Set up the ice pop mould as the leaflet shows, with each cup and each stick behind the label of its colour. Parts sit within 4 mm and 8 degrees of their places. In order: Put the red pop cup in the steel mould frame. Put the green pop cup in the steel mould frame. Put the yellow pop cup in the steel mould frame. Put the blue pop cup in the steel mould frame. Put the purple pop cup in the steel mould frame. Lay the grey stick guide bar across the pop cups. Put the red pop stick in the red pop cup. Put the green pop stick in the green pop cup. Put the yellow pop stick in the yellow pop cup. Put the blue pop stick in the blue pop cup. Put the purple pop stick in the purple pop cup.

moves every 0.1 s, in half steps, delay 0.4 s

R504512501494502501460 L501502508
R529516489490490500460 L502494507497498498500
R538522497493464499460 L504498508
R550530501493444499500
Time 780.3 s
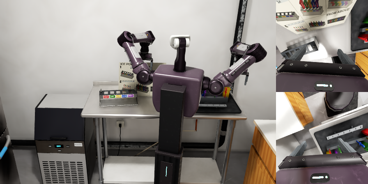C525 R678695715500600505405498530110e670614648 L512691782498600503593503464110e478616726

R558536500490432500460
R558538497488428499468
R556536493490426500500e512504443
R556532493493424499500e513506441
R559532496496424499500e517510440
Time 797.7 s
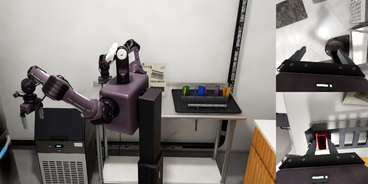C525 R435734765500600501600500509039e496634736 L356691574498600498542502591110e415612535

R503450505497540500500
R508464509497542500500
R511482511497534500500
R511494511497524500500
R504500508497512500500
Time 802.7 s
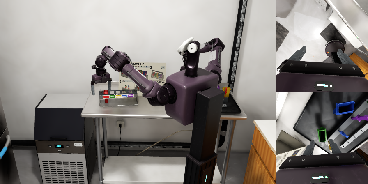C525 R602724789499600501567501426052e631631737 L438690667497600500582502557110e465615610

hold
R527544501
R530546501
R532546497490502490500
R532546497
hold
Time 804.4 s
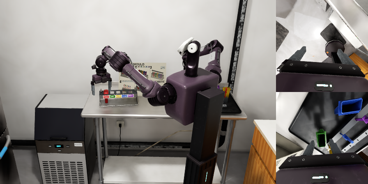C525 R604733789500600500568500426052e631635739 L438690667497600501582502557110e465615610

R531540499495504491460
R531540499495504491460
R530540498492504491460
R531540496
R531540499492504491461
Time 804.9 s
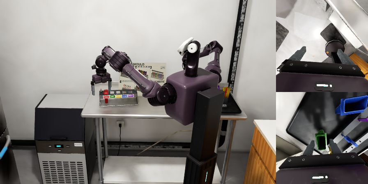C525 R604737789500600500567500426052e630637740 L438690667497600500582503557110e465615610

hold
hold
hold
hold
hold
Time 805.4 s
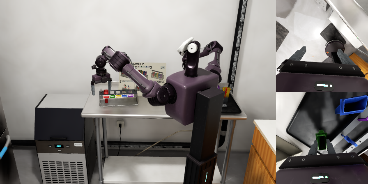C525 R604737789500600500567500426029e630637740 L438690667497600500582502557110e465615610

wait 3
R528538499
hold
hold
R531538499
hold
R531534499
R530516498492500491500 L494512501
R527492498492496491500
R524460498491488493500
R521434499491478493500
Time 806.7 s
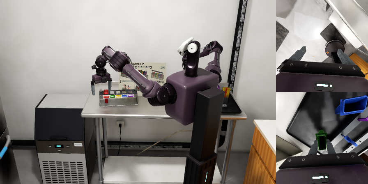C525 R604737789500600500567500426029e630636740 L438690667497600500582503557110e465615610

R518422499491474493500
R512424504491474493500
R494444518491474493500
R475470532492478494500
R475496539494486495500e530478475
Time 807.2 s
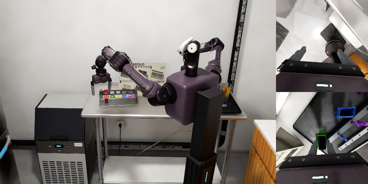C525 R604720790500600500575500434029e631628735 L438690667497600500582503557110e465615610

R485514539495494496500e547486479
R500524533 L499512502
hold
hold
hold
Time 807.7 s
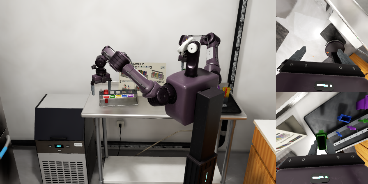C525 R598699792500600500589500454029e620621733 L438690667497600501582502557110e465615610

R514524521497506495500
hold
B501502503
B506509513
B514519527
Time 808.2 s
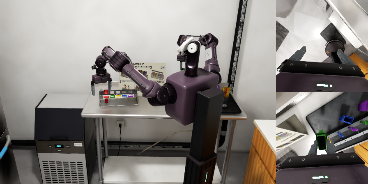C525 R596698794500600500590500457029e618622733 L438690667497600500582502557110e465615610

L488516499 B521529541
B526537553
R514518508 L504504495 B532545561
R532506497497500500500 L525472497502500504500 B540553561
R540482498499498507500 L543458506 B542555561
